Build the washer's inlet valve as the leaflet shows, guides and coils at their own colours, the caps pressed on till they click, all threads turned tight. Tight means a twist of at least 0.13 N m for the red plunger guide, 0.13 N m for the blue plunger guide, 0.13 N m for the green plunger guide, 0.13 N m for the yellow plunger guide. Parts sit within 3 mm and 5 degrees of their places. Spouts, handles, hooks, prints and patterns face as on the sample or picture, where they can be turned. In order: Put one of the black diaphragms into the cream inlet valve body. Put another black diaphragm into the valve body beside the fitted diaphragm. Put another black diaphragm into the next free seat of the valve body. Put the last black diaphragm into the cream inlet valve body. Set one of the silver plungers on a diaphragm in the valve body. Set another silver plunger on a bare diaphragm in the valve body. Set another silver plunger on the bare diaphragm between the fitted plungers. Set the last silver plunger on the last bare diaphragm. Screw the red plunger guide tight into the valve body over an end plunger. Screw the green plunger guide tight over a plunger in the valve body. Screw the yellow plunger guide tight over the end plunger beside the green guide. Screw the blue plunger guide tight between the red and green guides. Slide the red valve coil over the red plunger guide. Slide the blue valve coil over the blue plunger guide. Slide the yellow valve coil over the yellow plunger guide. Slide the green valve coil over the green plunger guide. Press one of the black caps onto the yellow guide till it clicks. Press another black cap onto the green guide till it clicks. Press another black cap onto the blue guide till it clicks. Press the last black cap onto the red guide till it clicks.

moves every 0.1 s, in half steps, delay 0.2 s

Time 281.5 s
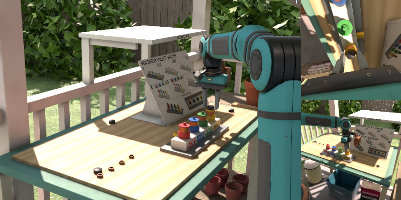C516 R556607590501600502414500550036

hold
hold
R500498498500500500494
hold
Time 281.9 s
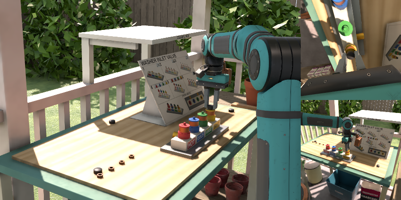C516 R557607590500600500414500550024

hold
R498510496
R498522496
R498530496
R498538496
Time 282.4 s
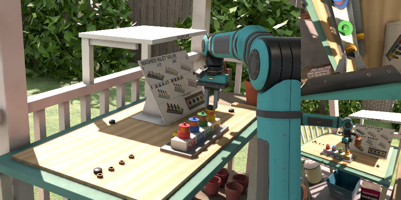C516 R557607590500600500414500550024

R500538496
R500536496
R500522496
R500508496
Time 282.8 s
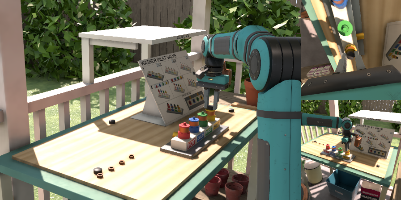C516 R557608590500600502414499550024

R500500496
R498492496
hold
hold
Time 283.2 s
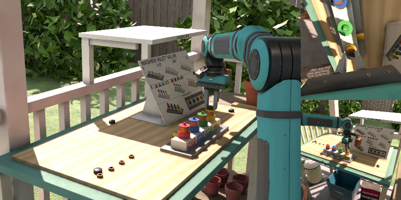C516 R557608590500600500414500550024

hold
R500492496498500500512
hold
hold
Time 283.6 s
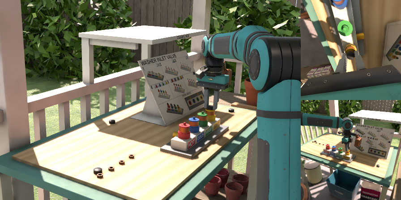C516 R556608590500600501414499550024

hold
hold
hold
R500480498
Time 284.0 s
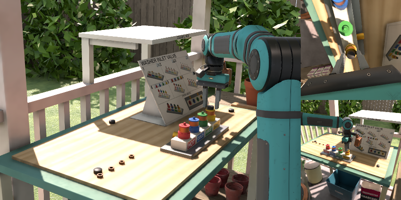C516 R557607590500600500414500550036

R502462502
R514450523
R528452550500500500506
R544470578
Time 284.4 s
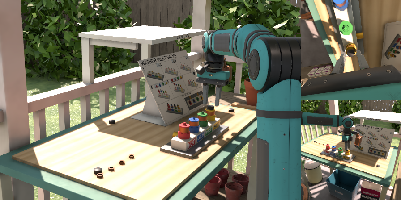C516 R557603590500600500414500550036

R553488593
R556502599
R558506601
R558510599
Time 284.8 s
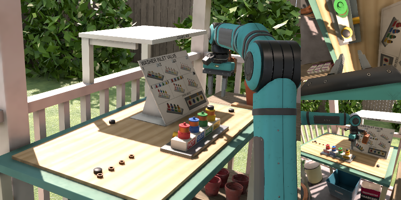C516 R565598605500600499414500550042

R556512599
R556518597
R554526597
R554536595
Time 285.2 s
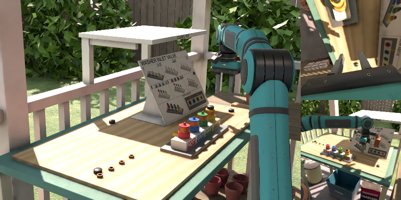C516 R577601627500600499414500550042

R551544590
R546554580
R539560567
R525556544
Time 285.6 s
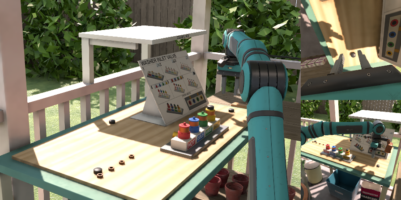C516 R586608642500600499414500550042

R512546523
R506526504
R502508498
hold
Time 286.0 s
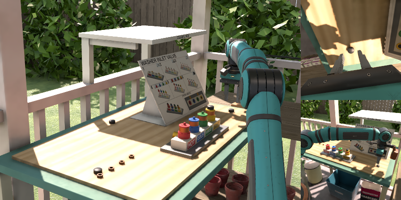C516 R591619651500600499414500550042

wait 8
R498496496
hold
hold
hold
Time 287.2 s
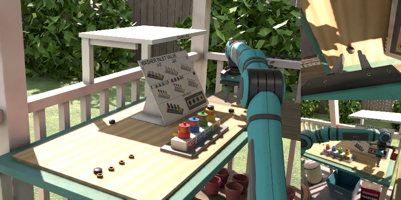C516 R591619650500600499414500550042

R500508498
R500518500
R500532500
R500538500
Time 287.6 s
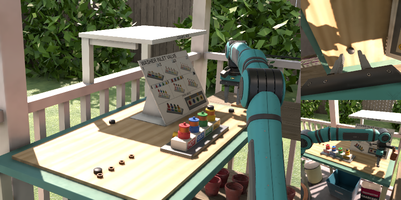C516 R591620650500600499414500550042

R500534498
R500524498
R498512496
R498504498
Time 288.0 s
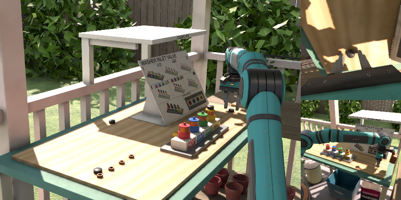C516 R591627651500600499414500550042

hold
R500498498502500500478
hold
hold
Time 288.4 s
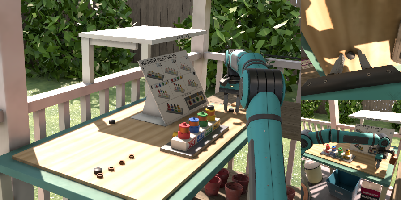C516 R591629651500600499414500550042

hold
hold
R498496498500500500494
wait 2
R500476496
R497452492
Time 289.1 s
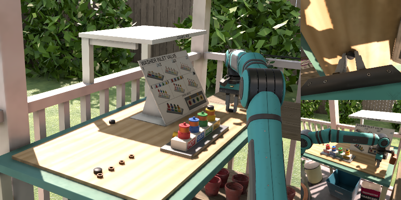C516 R591629651500600500414500550024

R486422475
R474406454
R461406431
R453414416
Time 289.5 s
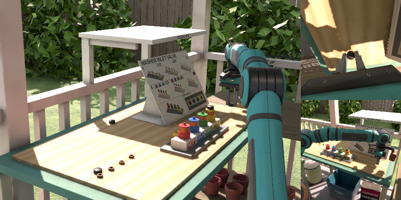C516 R589620648500600500414500550024

R446432403
R442444397
R439454393
R437462391
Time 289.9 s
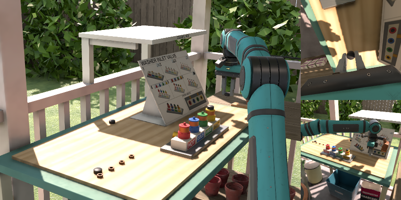C516 R581605633500600500414500550024

R437470389
R435476388
R435480386
R435484386
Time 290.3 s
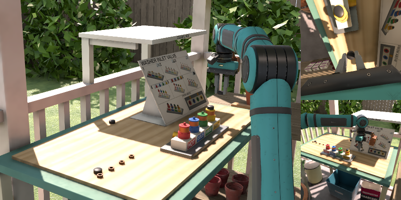C516 R569599613500600500414500550024

R437486387
R437488389
R439494391
R442502399
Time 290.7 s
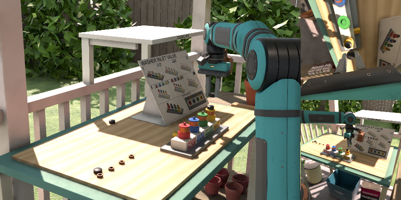C516 R557596592500600500414500550024

R458516426
R477528458
R491524483
hold
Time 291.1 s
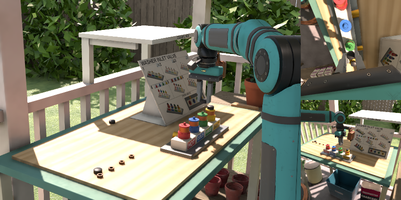C516 R547599575500600500414500550024

hold
R500496498
hold
hold
hold
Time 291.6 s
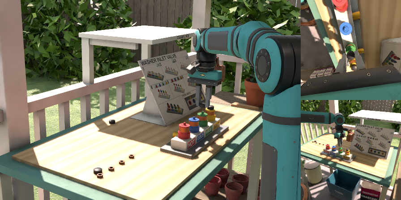C516 R547601574500600500414500550024

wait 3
R500512496
R500526496
R500528496
R500520496
R500514496
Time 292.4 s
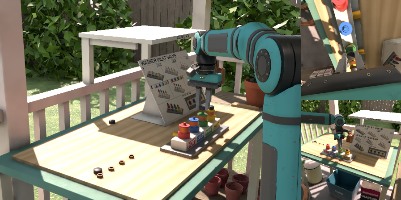C516 R547604574500600500414500550024

R500512498
hold
R500502498
hold
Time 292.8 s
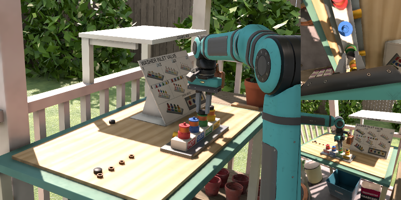C516 R547607574500600500414500550024

hold
R500512498
R500522498
R500532498
R500540498
R500542498
R500538498
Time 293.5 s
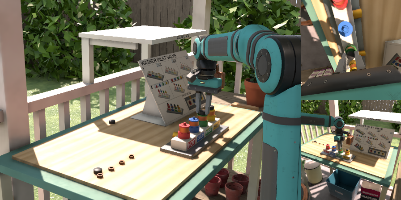C516 R547607574499600501414499550024

R500524498
R500510498
R500500498
R500494498
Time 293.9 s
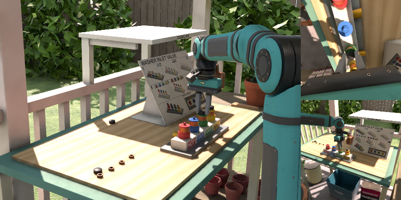C516 R547607574500600501414499550024

R500492498
hold
hold
R500492498500500498512
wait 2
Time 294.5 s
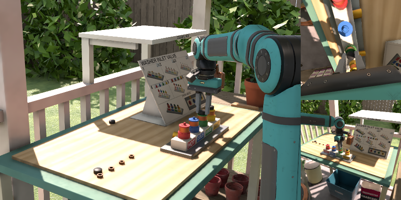C516 R547607574500600500414500550024

hold
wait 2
R496480498500498500500
R486464499500494500500
R454462500502476500500
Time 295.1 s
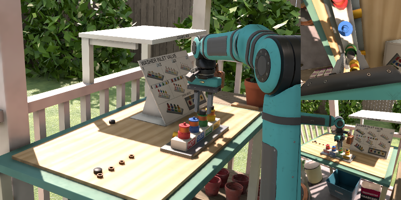C516 R547607574500600500414500550036

R418476499506456498506
R390496501508440497500
R378510500510432497500
R375522502510428499500
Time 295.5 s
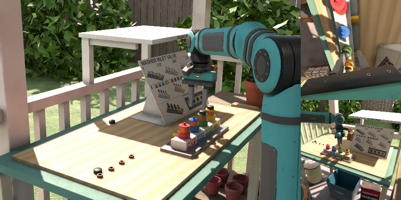C516 R539601575501600501407500538042

R373526504512430501500
R373530510514438503500
R374530518514450505500
R377530532514470505500
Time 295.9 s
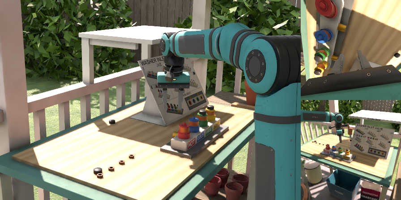C516 R513605576500600509401501489042

R382528547514492505500
R387524559512516505500
R394518570512536505500
R401516578510552503500
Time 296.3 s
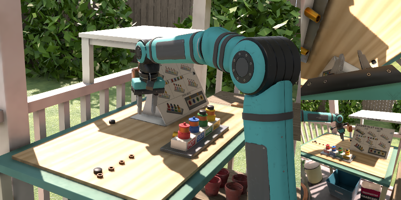C516 R493611581496599516404501472042

R407514583508562501500
R415514581506566500500
R426516574506564500500
R447518554506548500500
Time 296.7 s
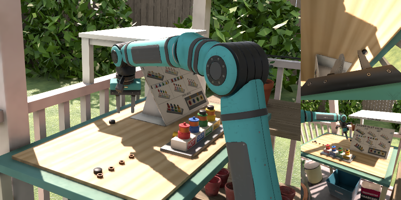C516 R474614596501597523400501501042

R471520532504530500500
R491512511
hold
hold
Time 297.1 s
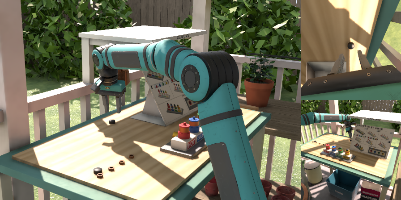C516 R463618607509597524406500533042

hold
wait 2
R502500500
hold
hold
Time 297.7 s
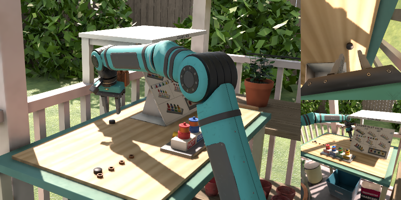C516 R463619607509597524406500535042

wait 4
R502518498
R502536496
R500546496
R500540496
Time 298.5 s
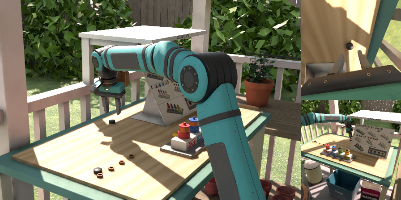C516 R463620607509597524406500535042

R500526498
hold
hold
R502498498500500500478
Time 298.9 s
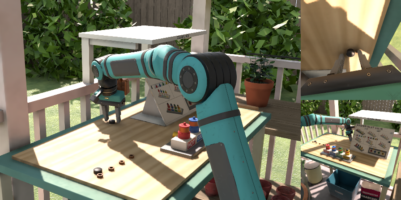C516 R463628607509597524406500535042

hold
hold
hold
hold
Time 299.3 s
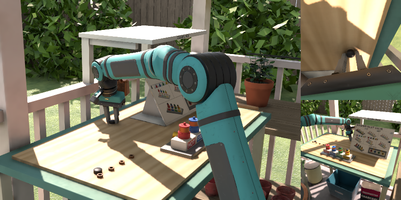C516 R463628607509597524406500535024

R500498498500500500493
R500498498500500500504
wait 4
R502480498
R509464493500494500500
R528450474500476500500
R550450452500456500500
R570452431500442500500
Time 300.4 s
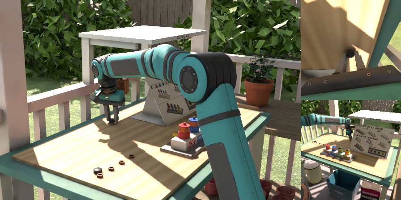C516 R464625606509597524405500532024

R583460422500440500500
R589466421500446500500
R593468423500458500500
R598466428500476500500
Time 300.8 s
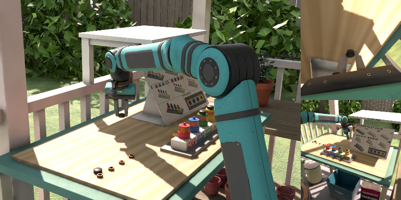C516 R474618596501597526400501502024

R602464432500492500500
R605462438500510500500
R609462443500524500500
R611462445498536500500
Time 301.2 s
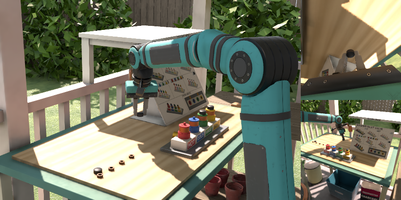C516 R492612582496597526402500482024

R611460445498542498500
R611460447500544498500
R611460447500544498500
R607464448500542498500
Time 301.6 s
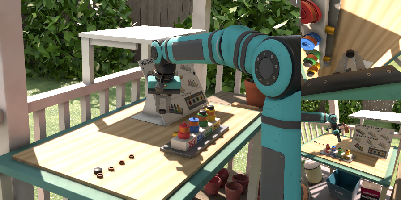C516 R513605572500597526400499502024

R594472453500538498500
R569490467500528498500
R540506479500516498500
R517510491
